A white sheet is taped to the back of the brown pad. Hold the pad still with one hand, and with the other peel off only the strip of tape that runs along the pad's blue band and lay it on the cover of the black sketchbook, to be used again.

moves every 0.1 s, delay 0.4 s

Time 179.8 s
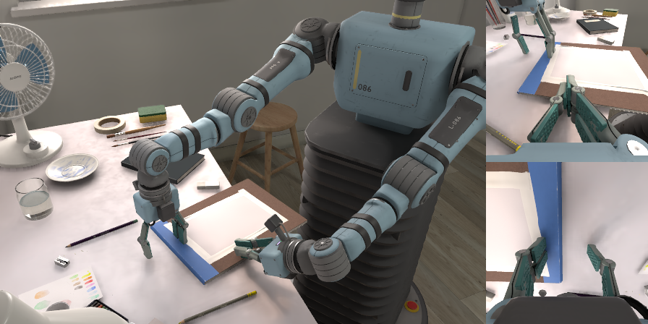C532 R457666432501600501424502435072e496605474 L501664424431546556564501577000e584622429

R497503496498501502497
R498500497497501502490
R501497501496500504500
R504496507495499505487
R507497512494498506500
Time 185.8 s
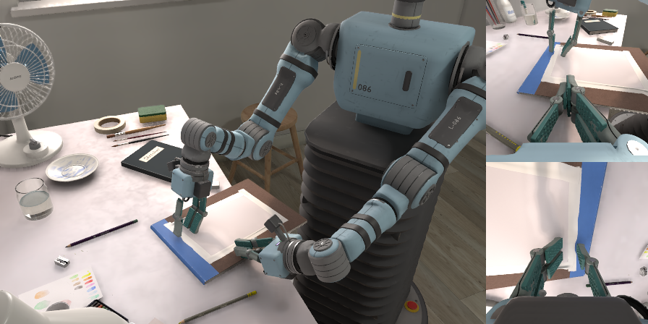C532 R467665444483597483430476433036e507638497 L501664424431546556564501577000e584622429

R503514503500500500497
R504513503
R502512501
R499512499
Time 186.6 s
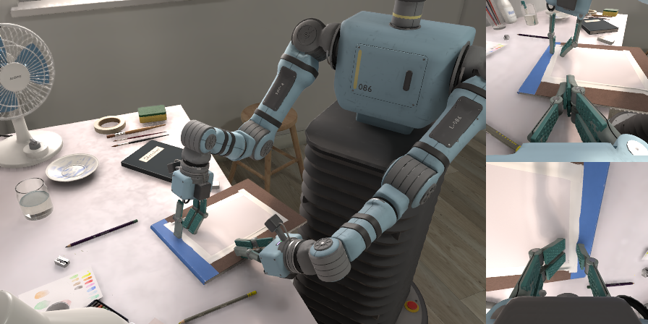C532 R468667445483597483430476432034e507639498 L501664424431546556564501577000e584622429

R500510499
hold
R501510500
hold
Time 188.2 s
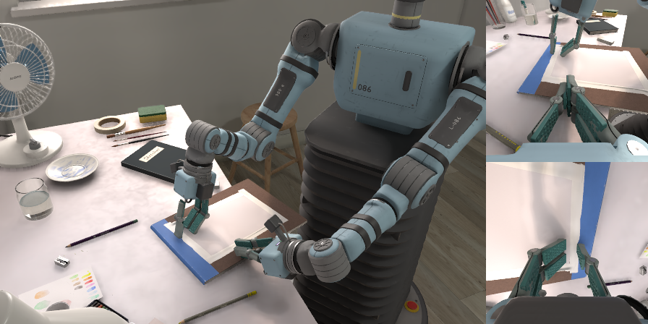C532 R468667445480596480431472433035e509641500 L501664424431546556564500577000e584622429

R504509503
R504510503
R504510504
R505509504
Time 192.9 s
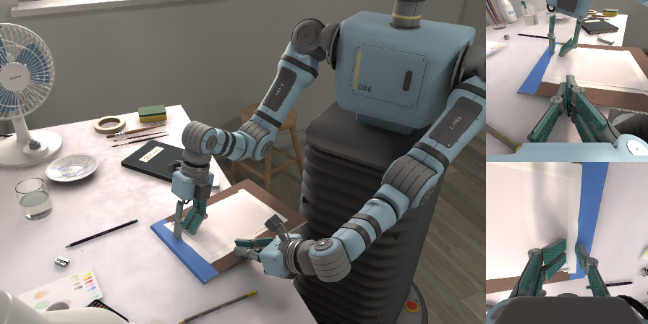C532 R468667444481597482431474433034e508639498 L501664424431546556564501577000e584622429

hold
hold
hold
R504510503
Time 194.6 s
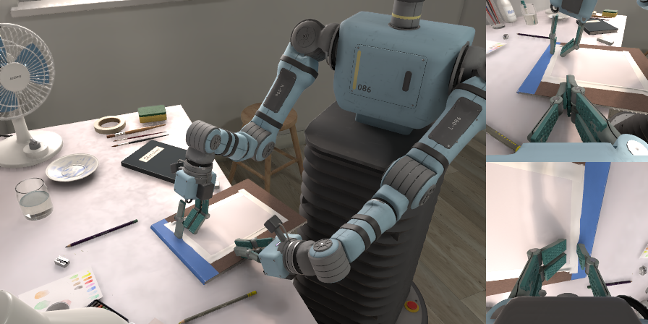C532 R468667445480596480431472433035e509641500 L501664423432546557564500577000e584622429

R504508503
R503508502
R502507502
R501506501
R500506501
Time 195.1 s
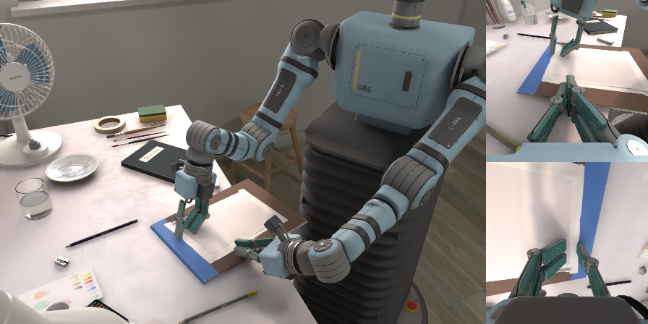C532 R468667445480596480431472433035e509641500 L501664424432546557564500577000e584622429

hold
R501506501
hold
hold
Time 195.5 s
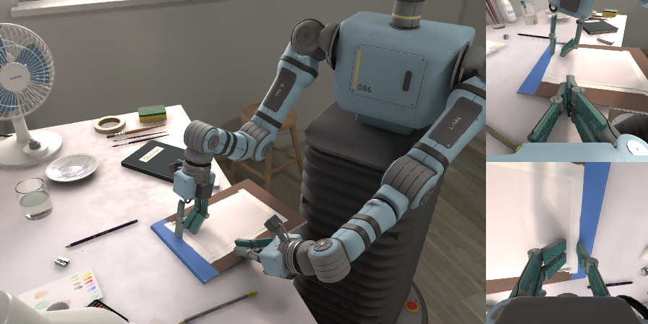C532 R468667445481597482431474433034e508640499 L501664424431546557564500577000e584622429

hold
hold
R502506501
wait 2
R502506501
R503506501
hold
R503506501
R503506501
hold
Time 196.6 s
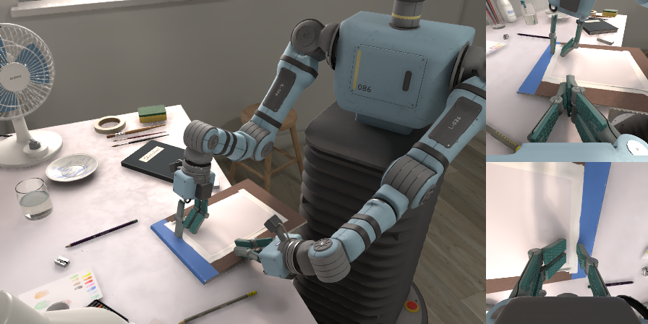C532 R468667445481597482430474433034e508640499 L501664424432546557564500577000e584622429

R503506501
hold
hold
hold
R504506501
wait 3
R504507501
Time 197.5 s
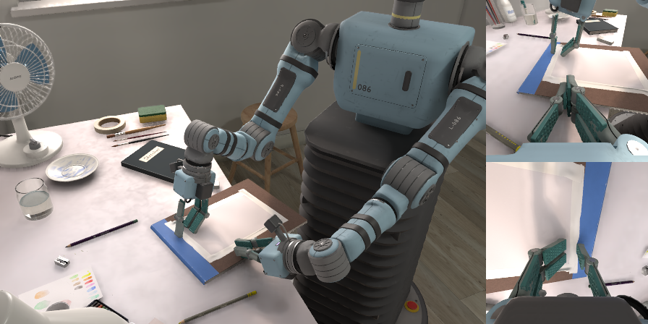C532 R468667446481596482430474433034e508640500 L501664424432546557564500577000e584622429

hold
R504507501
hold
R505506501
hold
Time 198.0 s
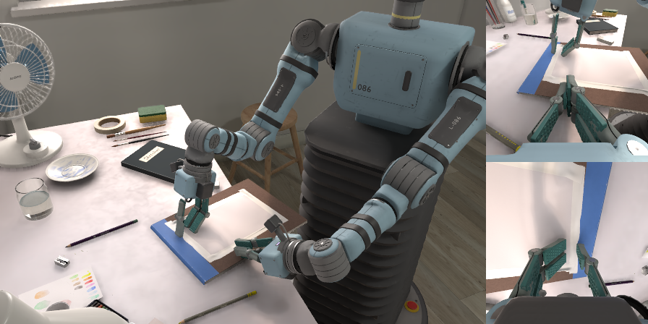C532 R469667446481596482430473433034e508641500 L501664424432546557564500577000e584622429

R504507501
hold
hold
hold
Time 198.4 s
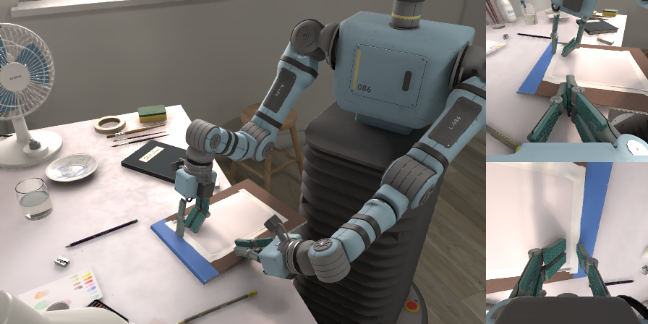C532 R469667446481596481431473433033e509641500 L501664424432546557564500577000e584622429

R501504500
R500501499502500498507
R498496497501500499500
R497492495500500500490
R497492493498500502492
R497494491496500504489
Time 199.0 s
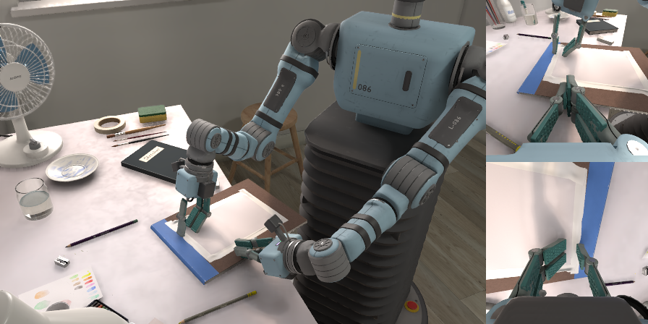C532 R470667446481597482431474433033e509641500 L501664424431546556564501577000e584622429

R499498488494500506500
R500501487493501507479
R501502487492501508500
R500503487492501508493
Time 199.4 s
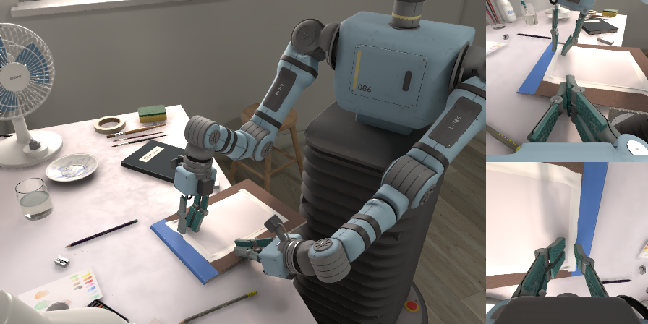C532 R469664445481596482431474433026e508639498 L501664424432546557564500577000e584622429

R500503488493500507500
R500503490495500506500
R500505494497500504500
R499507497
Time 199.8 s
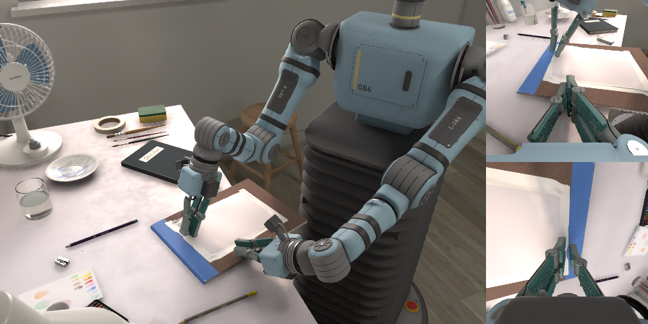C532 R470663440472592473433461437007e513642498 L501664424432546557564500577000e584622429

R498508498499500500500
R499509499
R498507499
R499506499
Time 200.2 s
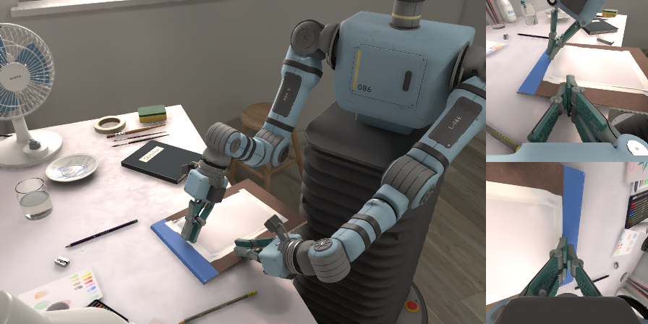C532 R470664436464587466437451440000e518645499 L501664424432546557564501577000e584622429

hold
hold
R498506499
hold
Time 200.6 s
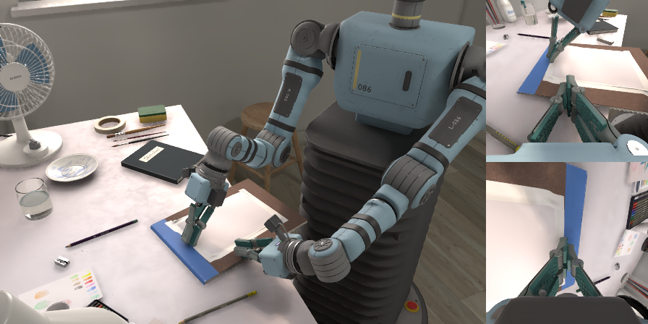C532 R470666436463586465437449441000e519646500 L501664424431546556564501577000e584622429

hold
hold
hold
R497506500
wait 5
R496506500
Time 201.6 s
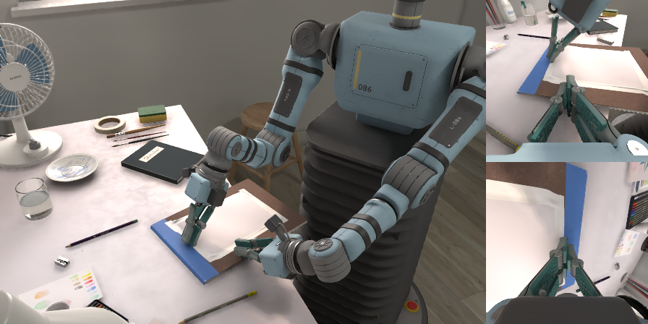C532 R470666436463586465437449441000e519646500 L501664424431546556564501577000e584622429

hold
hold
R496506500
hold
hold
R496506500
R495506500
hold
R495506501
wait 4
R495506501
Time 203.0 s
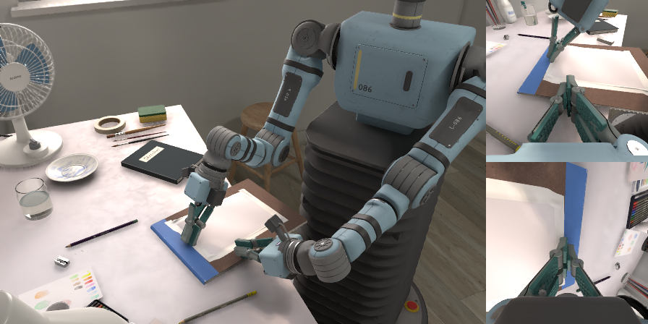C532 R470666437464586465437449441000e518646501 L501664424431546556564501577000e584622429

R494506501
hold
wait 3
R495506500
hold
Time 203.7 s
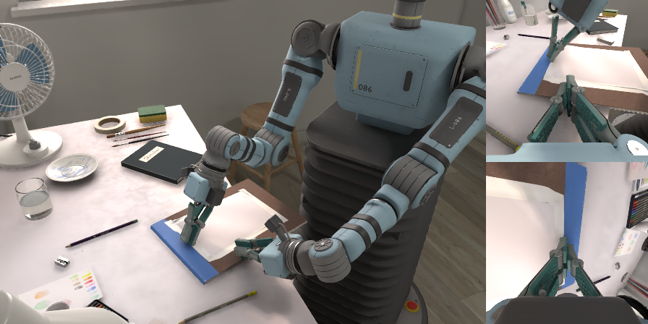C532 R470666437464586465437449441000e518646501 L501664424431546556564501577000e584622429

R495506501
hold
R495506501
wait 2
R495506500
hold
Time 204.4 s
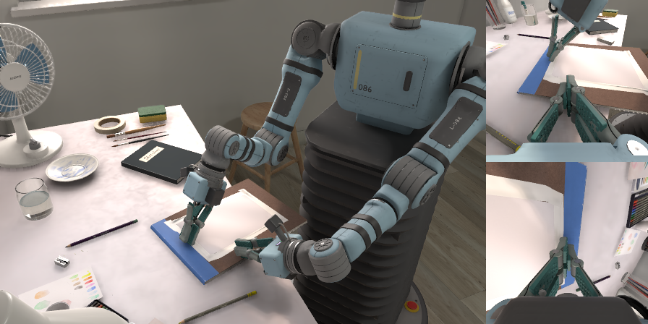C532 R469666437464586465437449441000e517646501 L501664424431546556564501577000e584622429

R495506501
hold
R495506501
hold
R495506501
hold
R495506500
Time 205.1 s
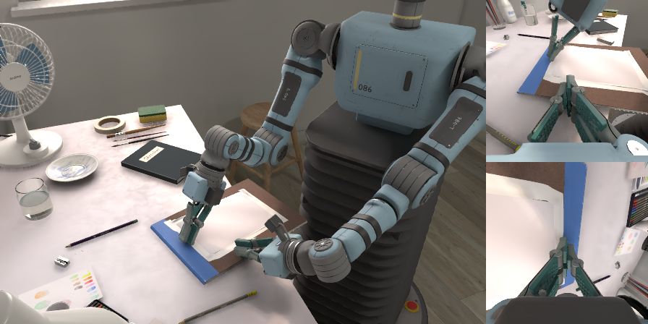C532 R469666437464586465437449441000e517646502 L501664424431546556564501577000e584622429

R495506500
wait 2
R495506501
R495507501
R495508501
R495509501
R494510502
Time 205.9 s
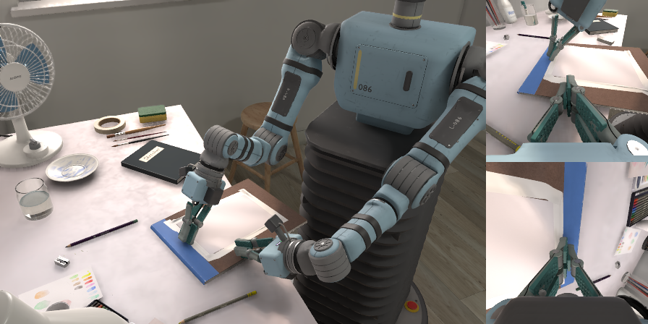C532 R468666438464586465437449441000e517646502 L501664424431546556564501577000e584622429

hold
hold
R493510503
hold
hold
